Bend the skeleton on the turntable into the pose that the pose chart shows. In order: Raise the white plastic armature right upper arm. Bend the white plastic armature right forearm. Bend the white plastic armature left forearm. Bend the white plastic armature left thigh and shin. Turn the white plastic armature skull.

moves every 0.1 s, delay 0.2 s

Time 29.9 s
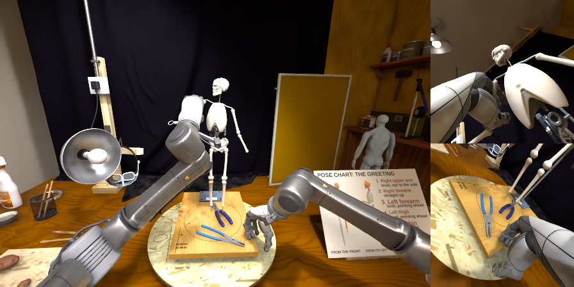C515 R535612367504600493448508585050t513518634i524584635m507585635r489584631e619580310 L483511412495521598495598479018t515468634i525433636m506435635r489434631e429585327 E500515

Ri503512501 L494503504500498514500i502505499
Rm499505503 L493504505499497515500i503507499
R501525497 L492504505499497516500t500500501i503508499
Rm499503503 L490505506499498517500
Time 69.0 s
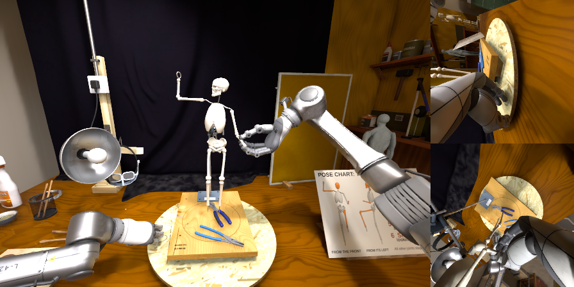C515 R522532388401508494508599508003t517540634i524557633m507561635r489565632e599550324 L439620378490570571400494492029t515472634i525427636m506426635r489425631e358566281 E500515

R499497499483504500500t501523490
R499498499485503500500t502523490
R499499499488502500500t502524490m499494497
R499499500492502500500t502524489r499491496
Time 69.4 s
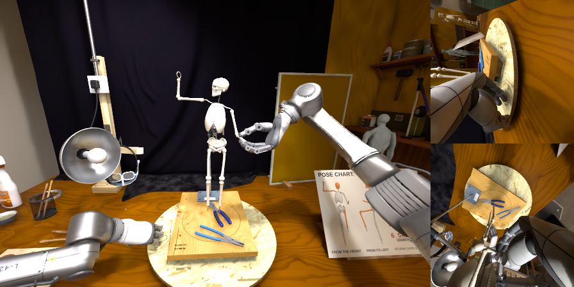C515 R522530388400507498507598483003t517540634i524557633m507562635r489566632e595547326 L439620378490570571400494492030t515472634i525426635m506426635r489425631e359566281 E500515

Rt502525489
R500501500498500500500t502525489
Rt502526489i499497499m500493497r500492497
Rt502526489
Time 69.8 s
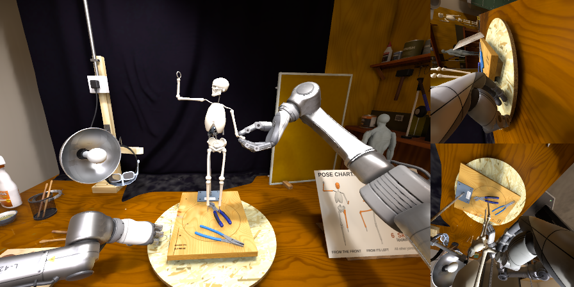C515 R521529388400507500507596472003t517541633i524557633m506562635r489566632e593546326 L439620378490570571400494492030t515472634i525426635m506426635r489425631e358566281 E500515

R500500500500500500500t502526489
Rt502526489
Rt502526489
Rt502525489
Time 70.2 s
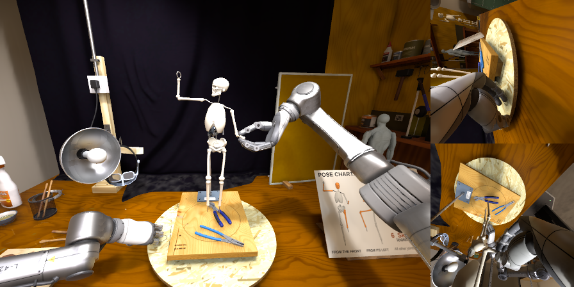C515 R521529388400507500506596472002t517541633i524558633m507562635r489566632e593546326 L439620378490570571400494492030t515472634i525426635m506426635r489425631e358566281 E500515

R500500500500500500500t502525489
Rt502525489
Rt501525489 Li504487502
Rt501525489
Rt501524490 Lt500501500i504489502m500501500r500501500
Rt500512496i500498499m500496498r500496499 Lt500498501i501500501m500503500r500503500
Rt500499500i500501500m500500501r500501500 Lt500495500i500502500m500502500
Rm500501500 Lt501483496i500509498m500505498
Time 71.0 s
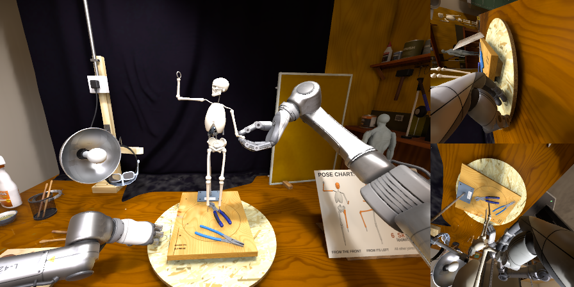C515 R521528388400507500506596473002t517542633i524558633m507562635r489566632e593546326 L439620378490570571400494492030t515472634i525426635m506426635r489426631e358566281 E500515

Ri500501500r500501500 Lt503472490i500515495m500509497
Rt500500499i500501500m500501499r500501500 Lt502479492i500513496m500507497
Rt500500499i500502500m500502499r500502500 Lt498512504i502496502m500497502
Rt499495500i500506501m500506500r500505500 Li502489504
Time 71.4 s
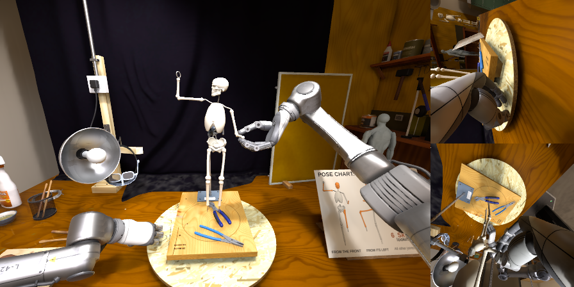C515 R521529388400507500506596473006t517539634i524559633m507563635r489567632e593545326 L439621378490570570400494492008t518457631i523433634m506432634r489428631e358567281 E500515

Rt498489500i500511501m500509500r500508500 Li503488504
Rt498487501i501515502m500511501r500510500 Lt499507501i503487504
Rt498487501i501515501m500511501r500510499 Li504487504
Rt498489501i500514501m500511501r500510499 Li504486505
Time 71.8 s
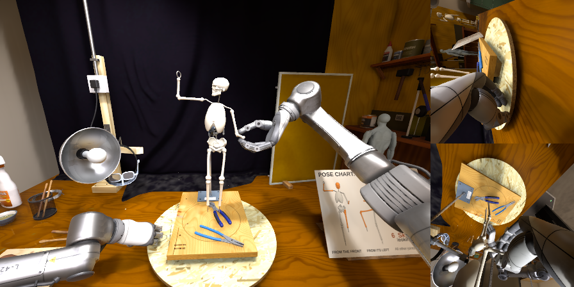C515 R521528387400507500506596473016t516534633i524565634m507568635r489572632e593545326 L439621378490570570401493492018t516467634i523436633m506429636r489428631e359567281 E500515

Rt498489500i500513500m500511500r500511500 Li504485504
Rt498489500i500512500m500512500r500511500 Li504483504
Rt498489500i500511500m500512500r500511500 Li505482503
Rt498489500i500511500m500511500r500511500 Li505481503
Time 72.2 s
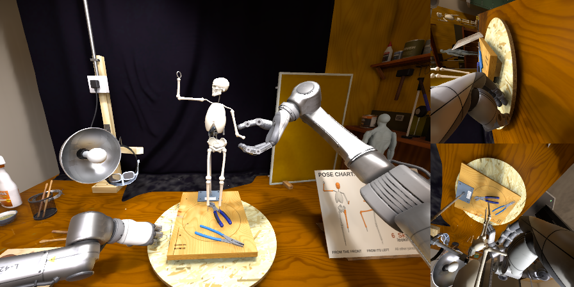C515 R521528387400507500506596473047t513519634i525583636m507582636r489585631e593545326 L439621378490570570401493492021t515469634i524435634m506429636r489428631e359566281 E500515

Rt499491500i500508500m500509500r500509500 Li505480503
Rr500504500 Li505479504
Li505479504
Li505478504
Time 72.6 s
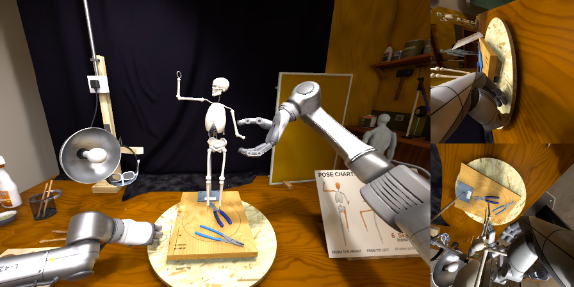C515 R521529388400507500506596473074t511506634i525597636m507596636r489598631e593545326 L439621378490570570401493492021t515469634i524434634m506429636r489428631e359566281 E500515

Li506477504
R506501500499500500500 Li506476503
R513502500498501500500 Li506475503
R519501500 Li506475503
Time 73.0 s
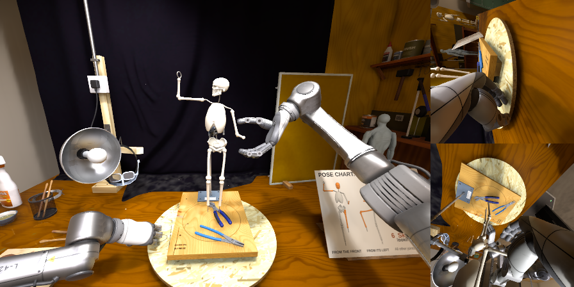C515 R521529388400507500506596472079t511503634i525599635m507599635r489599631e593545326 L439621378489570570401493492022t515469634i525434634m506429636r489428631e359566281 E500515

R522500499501501501500 Li506474503
R525503494500503501500
R529509486497506502500 Li506473503
R525518475493511503500 L502504499
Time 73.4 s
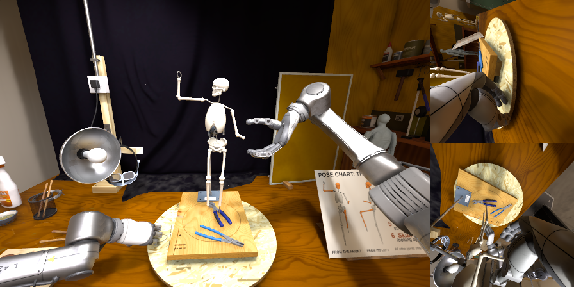C515 R530529387400506502505596472079t511503634i525599635m507599635r489599631e597546325 L438621378489570570401493492022t515469634i525433634m506429636r489428631e359566281 E500515

R516527463487516503500 L502498498i506473503
R510532456483518504500 L502489497
R509533455481517504500 L502480495i504485501
R507535458480516504500 L501467493502501500500i498506500
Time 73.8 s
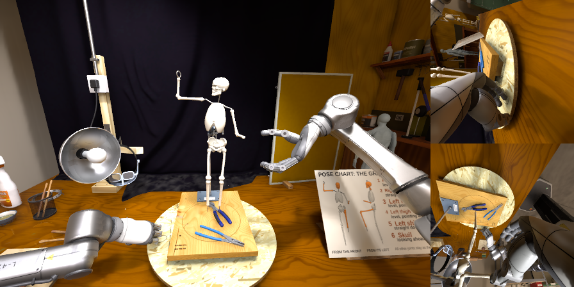C515 R538538376402504522495591458079t511503634i525599635m507599635r489599631e615558315 L438619377489571570401493492030t515469634i528416637m506429636r489428631e358565280 E500515

R505539461478516504500 L501456491505502500500i495519499
R498542469477516504500 L509455490508503499500i495520498
R489545478476517503500 L521459489510505498500i497514498
R481546485476518502500 L533470491512506498500
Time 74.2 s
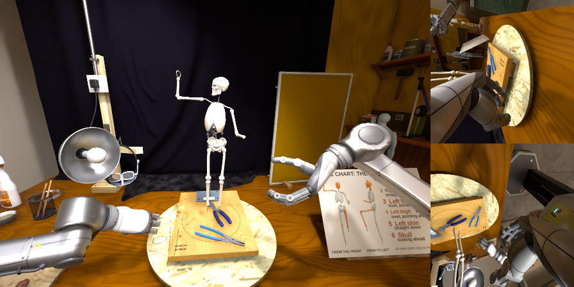C515 R541554360411509545476573437079t511503634i525599635m507599635r489599631e632572298 L440604374491567574400493494029t515469634i526420637m506429636r489428631e357557277 E500515

R477546488476519501500 L543484493513506498500
R475545490478520499500 L549494494513506498500
R475545491480520497500 L551498494512506498500
R476545493481521496500 L551500495512505499500
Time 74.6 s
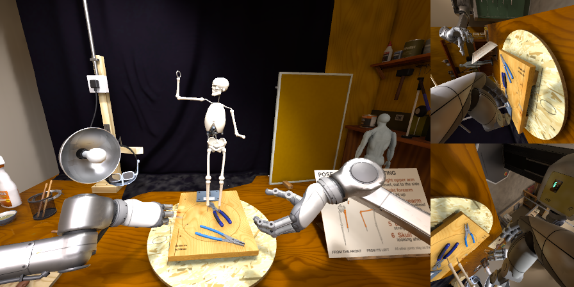C515 R534575355426527562454548425079t511503634i525599635m507599635r489599631e637578290 L455593372499554584400496501024t515469634i525429636m506429636r489428631e358561280 E500515

R476545497482522495500 L552501497513504499500
R476541502485521497500 L551502503513504499500
R477534507488519499500 L548504511512504500500
R480524509491514499500 L543506519512503500500
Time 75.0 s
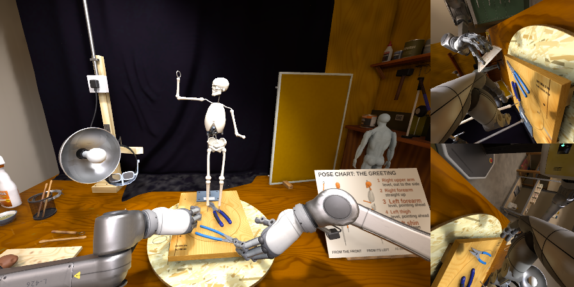C515 R524595353451549572433532433079t511503634i525599635m507599635r489599631e636577292 L478592371506537593400497507024t515469634i525429636m506429636r489428631e369580293 E500515

R484516509495507500500 L538506524511502499500
R486511509498503500500 L530506524507501499500
R488510508500501500500 L522504520504501499500
R489508508501501500500 L515502515
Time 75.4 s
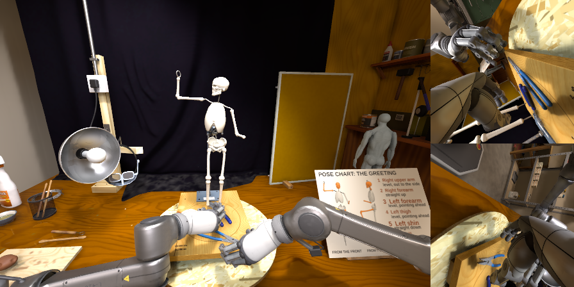C515 R517606357464557574422525442079t511503634i525599635m507599635r489599631e629577299 L496594380509522597401496510024t515469634i525429636m506429636r489428631e386595303 E500515

R490507506 L511502511500500499500
R494505504501500500500 L507501507
L503500502
hold
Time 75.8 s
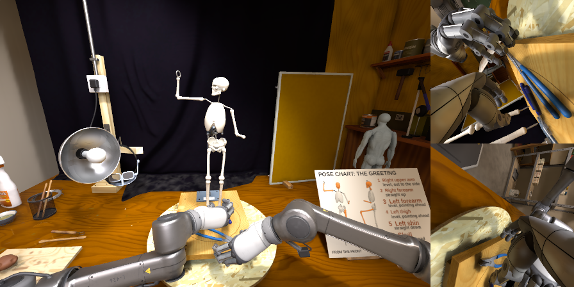C515 R513609361465557574422526444079t511503634i525599635m507599635r489599631e625580303 L503595387509520597401497510024t515469634i525429636m506429636r489428631e395599307 E500515

hold
hold
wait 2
R499499498 L498498498
L497498497
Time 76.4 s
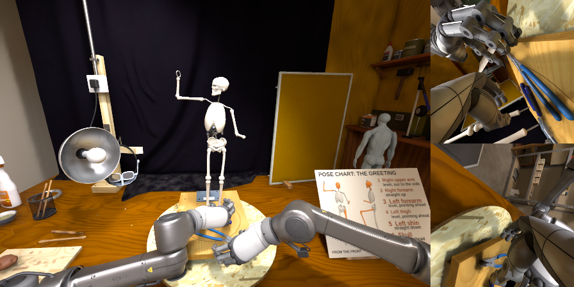C515 R513610361465556575422526444079t511503634i525599635m507599635r489599631e624580304 L503595387509520597401497510024t515469634i525429636m506429636r489428631e396599308 E500515

hold
hold
R500499499
hold
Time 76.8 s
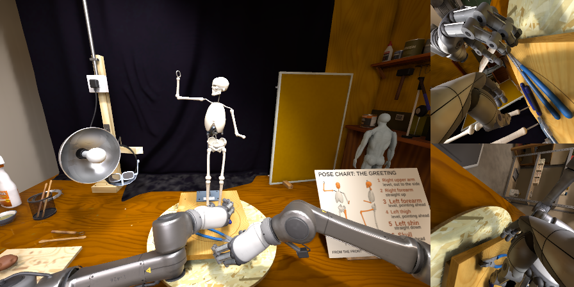C515 R513610361465556575422526444079t511503634i525599635m507599635r489599631e624580304 L503595387509520597401497510024t515469634i525429636m506429636r489428631e395599307 E500515

R500499500
R500501503500499500500
R501503506
R501504507501499501500
R501503504
R500501501500499500500
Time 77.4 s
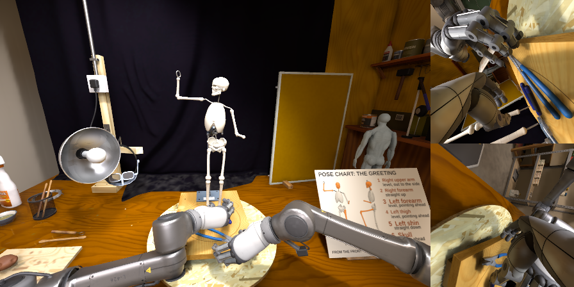C515 R513610362464556574422526443079t511503634i525599635m507599635r489599631e624581304 L503595387509520597401497510024t515469634i525429636m506429636r489428631e395599308 E500515

hold
Ri500498500
hold
R500501500
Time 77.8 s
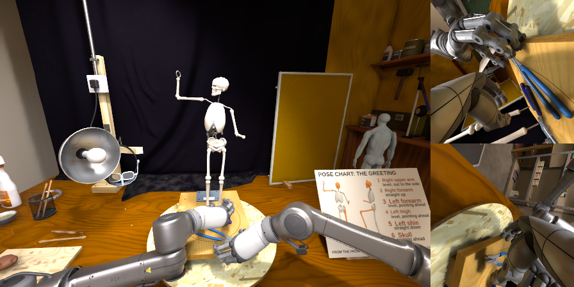C515 R513611364462556574423525442079t511503634i525600635m507599635r489599631e624583304 L503595387509520597401497510024t515469634i525429636m506429636r489428631e395599308 E500515

R501503499
R502505499
R503507499
R503509499i499498500
R503510498i500499500
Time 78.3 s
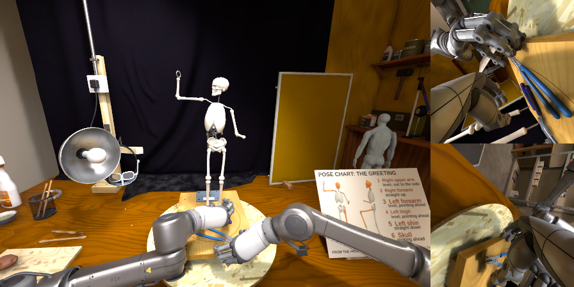C515 R513612363462556574423525442078t511503634i525599635m505598635r489599631e624583303 L503595387509520597401497510024t515469634i525429636m506429636r489428631e395599308 E500515

R502510499i500501500m503505501
R502511499
R502512499m505509502
R502512499m506511502
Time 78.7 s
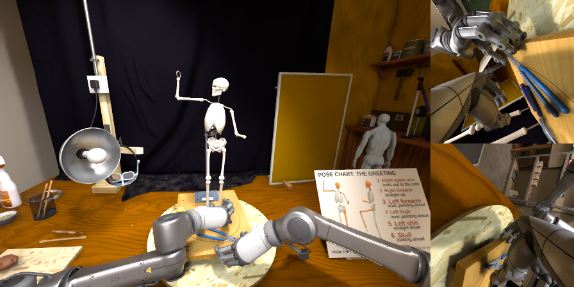C515 R514613363461555574422523442075t511503634i525598635m502593634r488599631e625585302 L503595387509520597401497510024t515469634i525429636m506429636r489428631e395599308 E500515

R503513499m508512502
R503513499m509513502
R502514499m510514502
Rm511515502
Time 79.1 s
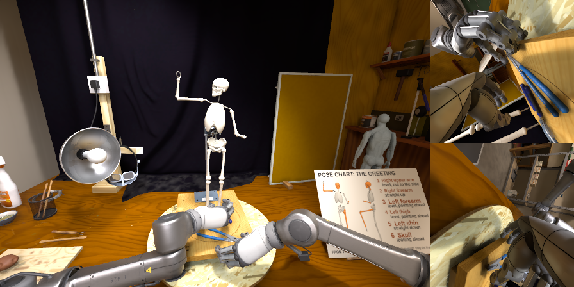C515 R515614363461554574422522442076t511503634i525599635m501593634r487599631e626586301 L503595387509520597401497510024t515469634i525429636m506429636r489428631e395599308 E500515

Rm512516502
Rm513517502
Rm514518502
Rm515519502 L500500503500498500500
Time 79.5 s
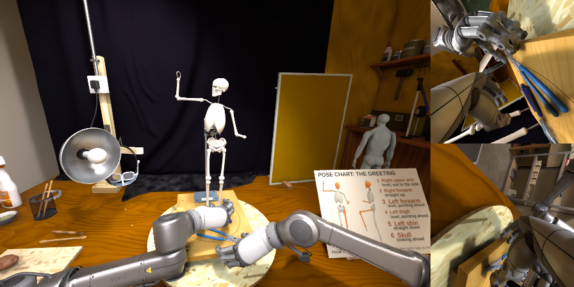C515 R515614363460554574421522442076t511503634i525599635m501593634r487599631e626587301 L503595388509520597401497510024t515469634i525429636m506429636r489428631e395599308 E500515

R502516498m516519501 L502501511501495501500
Rm517519501 L503502518501494501500
Rm519519500 L503504524501494500500
Rm520518500 L502504525500495500500
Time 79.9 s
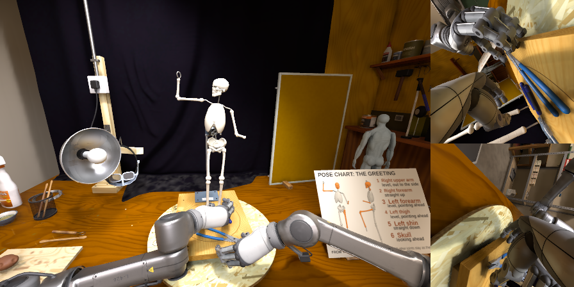C515 R515614364460553575421521442077t511503634i525599635m501596635r487600631e626587301 L503595390506520598400496507024t515469634i525429636m506429636r489428631e398600309 E500515

Rm521517499 L501503521
Rm522516499 L500502517
L499503514
R501517498 L499502511
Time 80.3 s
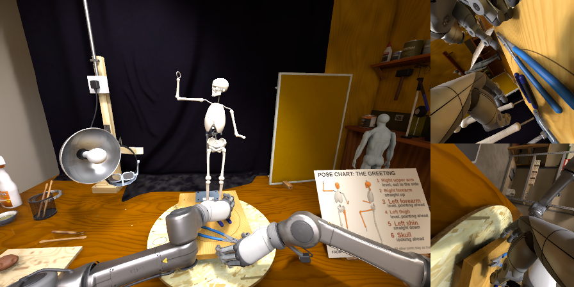C515 R515614363460553574421520443079t511503634i525599635m500599636r487600631e626587300 L503597400499519598400496500024t515469634i525429636m506429636r489428631e404601312 E500515

L499501506
Rm523513499 L499500502
Lt500502501
R501517498m523512499
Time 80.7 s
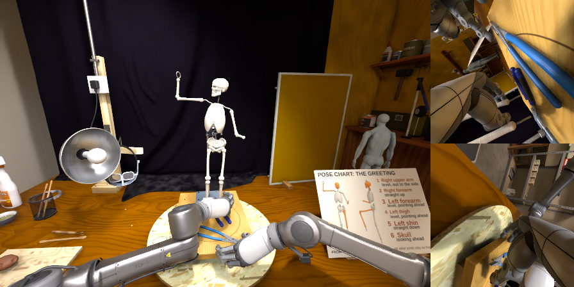C515 R515614364460553575420520443080t511503634i525599635m499601635r487600631e626588300 L503598404499519598400496500023t516468634i525429636m506429636r489428631e405601313 E500515

Lt500500501i500503500m500504500r500503500
Rm523511499 Lt501495500i500506500m500506500r500505500
Lt501493500r500505500
Rm523510499 Lt501493500i500506500m500506500r500505500
Rm524509500r502500500 Lt501494500i500506500m500506500r500505500
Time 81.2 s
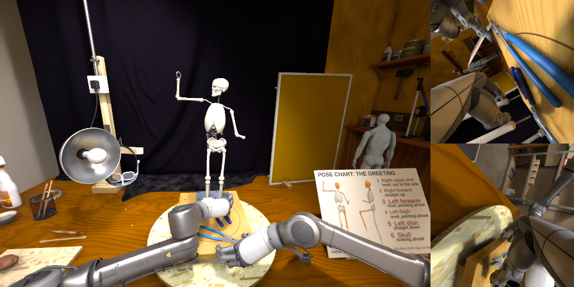C515 R515614364460553574420520443080t511503634i525599635m498601635r486600631e626588300 L503598404499519598400496500017t516467635i525433636m506433636r489432631e405601313 E500515

Lt501495500i500506500m500506500r500505500
Rm524508500r501500500 Lt501494500i500506500m500506500r500505500
Lt501495500i500506500m500506500r500505500
Lt500496499i500503499m500502499r500506500
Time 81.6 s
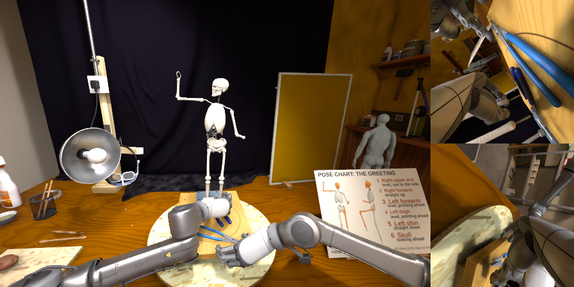C515 R515614364460553574420520443080t511503634i525599635m498601635r486600631e626588300 L503598404499519598400496500003t517459635i525440636m506440636r489438632e405601313 E500515

Rm524507500 Lt502484494i498510496m500506497r500509500
Rr501500500 Lt503471486i496518492m499508495
Rm524506501 Lt505463479i495522489m499511494
R502516498 Lt504468483i497521490m499508496
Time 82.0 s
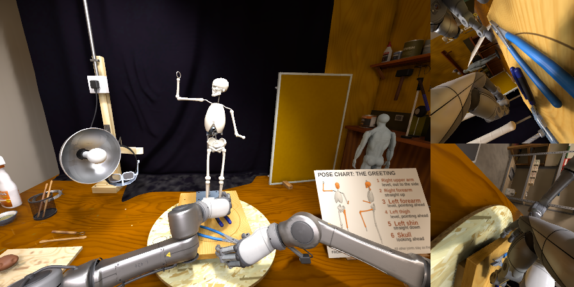C515 R515614363460553574420520443080t511503634i525599635m498601635r486599631e626588300 L503598404499519598400496500000t518453634i525444636m506445635r489446632e405601313 E500515

Rm524505501 Lt503471484
L498500499t503473485
R501516498 L491499497498500499500t504469482i496524488m500504498
Rm524504500 L485499494495500499500t504468481
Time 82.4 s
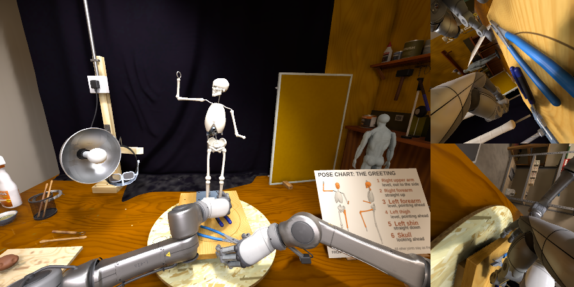C515 R516614363460553574421520443080t511503634i525599635m497600635r485599631e627588300 L503598404499519598400496500000t519450633i523442636m505451632r489449632e405601313 E500515

R501516498 L480499493494500499500t504466479i496527486m500504497
L482499490493500499500t504467479
Rm524504501r501501500 L489499486492499499500t504468480i493527486
Rr501501500 L495499483492499499500t504469481r500506497
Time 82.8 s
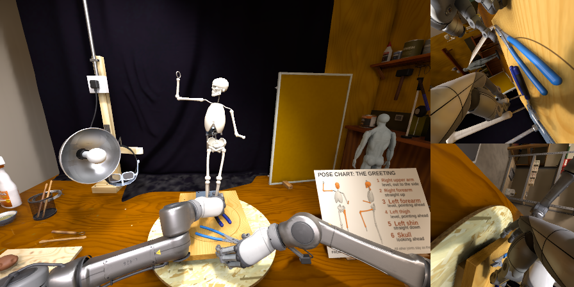C515 R515614363459553574421520443079t511503634i525599635m497600635r485599631e626588299 L497597402500526597400498500000t519447631i526441636m505454630r489449632e399598312 E500515

Rm524504501 L499499480492500499500t504469480r500507496
Rr503501500 L504499476491501498500t504468480i493526487m501502499
L505498473492501498500t504467479
Rm524501501r501500500 L506498473494502499500t504466479r501504498
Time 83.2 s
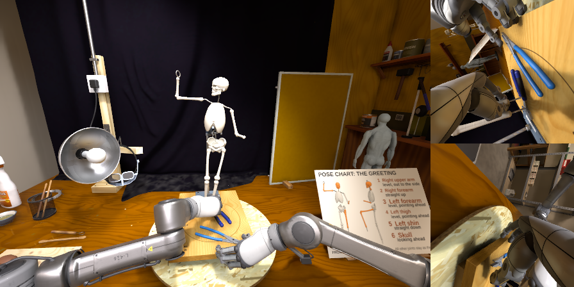C515 R515614362459553574421519442080t511503634i525599635m497601635r485599632e627588298 L495598397498537593400499498000t519448632i526443636m505454630r488449631e395592311 E500515

Rm524498502r501500500 L506498478497502499500t505465479
R501517504i499496501m523497503 Lt505465479
R502518504i498494501m523496502 Lt505465479
R502518504i498493501m523495502 Lt505465479
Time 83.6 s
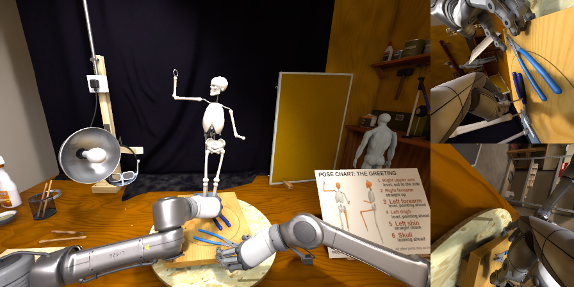C515 R516614361457554572422519440084t511503634i526603634m497604634r485599632e627588298 L495598393498543590400499498000t519450633i526443636m506454630r489452630e394589311 E500515

Ri498492501m522494502r502500500 L506498484t505465478
Ri498491502m522493503 L506498480t505465478
R502518504m522492503r502501500 L507498477t505465478
R502519505i498490501m522491503 Lt505465478i493525487
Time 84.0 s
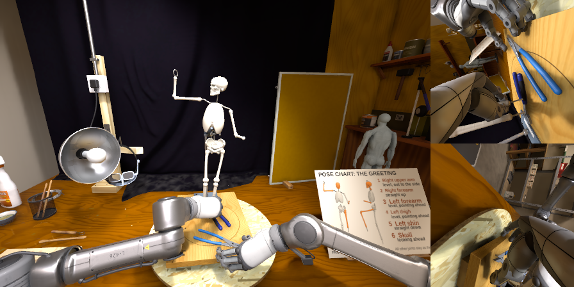C515 R516615361457554572422518440083t511503634i526603635m497603634r485598632e627589298 L495598393498543590400499498000t519450633i526443636m506453630r489451630e394589311 E500515

Ri498490501 Lt505464478
Ri498489501m521490503 Lt505464478
Rm521490503 Lt505464478
Lt505464478
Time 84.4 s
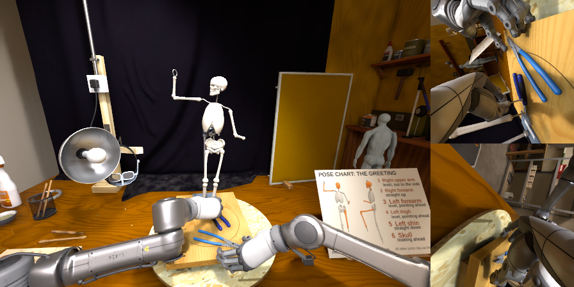C515 R516615360456554572423518439082t511503634i526601635m497602635r485597632e628589297 L495598392498543590400499498000t518451633i525443636m506453630r489451630e394590311 E500515

R501518509i498489500m521489502 L507498481t505464478
R501517511 L507499480t505464478
R501517512i497489500m520489502 L507499480t505463478
R501516512m520489502 L507499480t505463478
Ri496487501 L507499480t505463478
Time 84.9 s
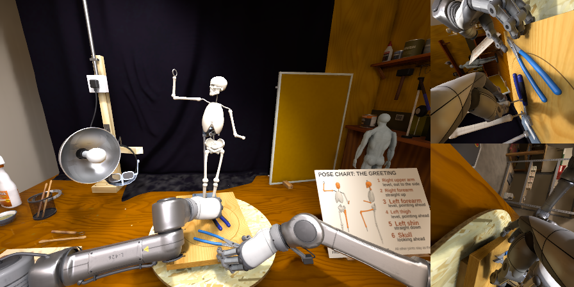C515 R516614360455554571423518438081t511503634i526601635m497600635r485596632e627589298 L495597392498543590400499498000t518451633i525443636m506453631r489451630e394589311 E500515

Ri496486501 L507499479t505463478
Lt505463478
Ri495485501 L507499480t505463478
Rm519488502 Lt505463478
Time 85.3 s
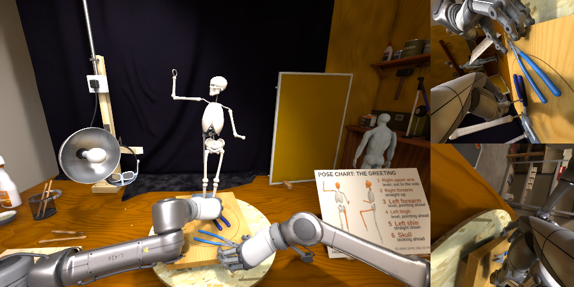C515 R516614361455555571424518438081t511503634i527601635m498600635r485596632e627589298 L495597391498543590400499498000t518451633i525443636m506453631r489450630e394590311 E500515

Ri495484501 Lt505463478
Lt505463478
Ri494483501 Lt505463478
Rm519488502 L507499479t505463478
Ri494482501m519487502 L507498475497502498500t505463478e495498498
Ri494481501 L506497470495502498500t505463478
L506497468494503498500t505463478
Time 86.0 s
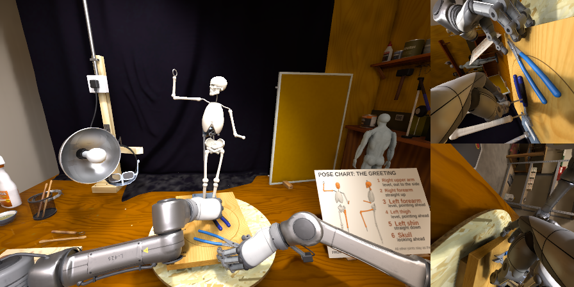C515 R516614361455555570424518437081t511503634i526601635m497599635r485596632e627589298 L495597391497543590400499498000t518451633i525443636m506453631r489450630e393590311 E500515

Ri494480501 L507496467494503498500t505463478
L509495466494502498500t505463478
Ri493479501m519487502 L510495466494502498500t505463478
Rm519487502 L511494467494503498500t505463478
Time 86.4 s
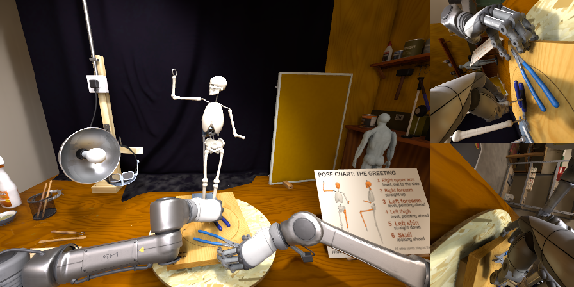C515 R516614361455555570424518437080t511503634i526601635m497599635r485596632e627589298 L496597385498550587400500498000t518451633i525442636m506453631r489449631e392586311 E500515

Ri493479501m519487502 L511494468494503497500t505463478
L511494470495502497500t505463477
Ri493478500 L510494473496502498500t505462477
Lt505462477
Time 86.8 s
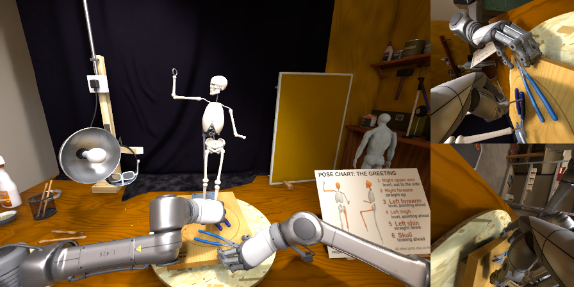C515 R516614360455555570425519437079t511503634i526601636m498597635r485596632e627589298 L497596379499557582400502497000t518452633i525443636m506453631r489449631e392584312 E500515

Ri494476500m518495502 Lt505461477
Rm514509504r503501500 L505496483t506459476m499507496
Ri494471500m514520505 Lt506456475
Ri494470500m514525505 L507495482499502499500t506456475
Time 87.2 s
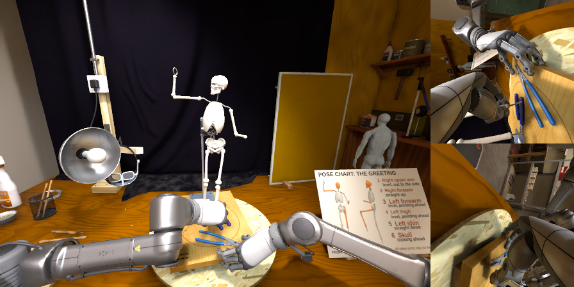C515 R516614361456555571424520438069t511503634i525605635m506572632r487599632e627588299 L498596376499560580400502497000t517458635i525442636m507447634r489449631e392583313 E500515

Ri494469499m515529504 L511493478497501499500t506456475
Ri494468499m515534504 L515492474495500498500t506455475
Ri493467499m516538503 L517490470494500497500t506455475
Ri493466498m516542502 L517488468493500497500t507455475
